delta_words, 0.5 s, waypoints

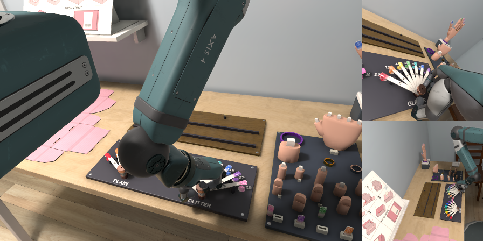R 5 444 363, -6 99 10, 90 1 44, 19, tips 16 23 106, 17 71 108, 6 43 74. Base. Camera 1273, -5 56 83, 100 9 0

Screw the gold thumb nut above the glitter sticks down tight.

R left 1 up 92 away 54 tipnear 10 ccw 15 tipleft 7 close 1t500500500i500500500m500500500 B500500500
